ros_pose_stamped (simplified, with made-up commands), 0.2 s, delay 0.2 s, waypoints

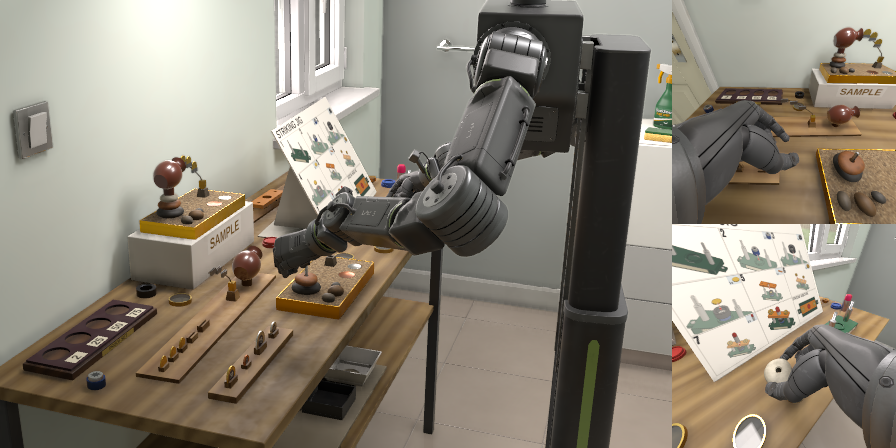R 334 -338 89, 59 24 -77, 37 -93 0, 21, tips 14 15 104, 13 60 105, 5 37 53, -8 36 47, -18 35 43. L 428 179 137, 15 -62 -77, -97 -24 0, 10, tips 13 -23 104, 13 -55 105, 6 -37 62, -8 -34 55, -18 -33 50. Base. Camera 52 1550 721, 20 -92 -34, -98 -21 0
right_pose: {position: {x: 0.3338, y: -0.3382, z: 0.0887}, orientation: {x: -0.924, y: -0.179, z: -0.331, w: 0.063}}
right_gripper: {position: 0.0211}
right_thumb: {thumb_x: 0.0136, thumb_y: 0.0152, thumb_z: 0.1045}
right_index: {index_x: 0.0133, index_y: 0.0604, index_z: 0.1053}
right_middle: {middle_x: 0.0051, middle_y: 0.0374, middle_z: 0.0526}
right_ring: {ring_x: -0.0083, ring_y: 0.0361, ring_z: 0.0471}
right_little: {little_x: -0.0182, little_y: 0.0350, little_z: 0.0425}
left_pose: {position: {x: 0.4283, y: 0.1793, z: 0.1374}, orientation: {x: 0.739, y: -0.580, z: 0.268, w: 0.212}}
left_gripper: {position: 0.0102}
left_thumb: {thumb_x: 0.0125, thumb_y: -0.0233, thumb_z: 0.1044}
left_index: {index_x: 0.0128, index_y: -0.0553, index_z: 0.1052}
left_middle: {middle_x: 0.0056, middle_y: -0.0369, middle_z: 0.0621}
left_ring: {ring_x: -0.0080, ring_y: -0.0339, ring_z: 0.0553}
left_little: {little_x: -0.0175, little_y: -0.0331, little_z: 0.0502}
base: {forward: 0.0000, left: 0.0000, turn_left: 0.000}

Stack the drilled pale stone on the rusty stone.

right_pose: {position: {x: 0.3636, y: -0.2246, z: 0.0972}, orientation: {x: -0.895, y: -0.288, z: -0.323, w: 0.106}}
right_gripper: {position: 0.0057}
right_thumb: {thumb_x: 0.0168, thumb_y: 0.0362, thumb_z: 0.0994}
right_index: {index_x: 0.0158, index_y: 0.0408, index_z: 0.0994}
right_middle: {middle_x: 0.0051, middle_y: 0.0369, middle_z: 0.0530}
right_ring: {ring_x: -0.0084, ring_y: 0.0351, ring_z: 0.0472}
right_little: {little_x: -0.0179, little_y: 0.0350, little_z: 0.0425}
left_pose: {position: {x: 0.4288, y: 0.1785, z: 0.1374}, orientation: {x: 0.739, y: -0.580, z: 0.268, w: 0.212}}
left_gripper: {position: 0.0106}
left_thumb: {thumb_x: 0.0124, thumb_y: -0.0234, thumb_z: 0.1044}
left_index: {index_x: 0.0127, index_y: -0.0551, index_z: 0.1052}
left_middle: {middle_x: 0.0055, middle_y: -0.0369, middle_z: 0.0611}
left_little: {little_x: -0.0173, little_y: -0.0331, little_z: 0.0503}
base: {forward: -0.0002, left: -0.0001, turn_left: 0.000}
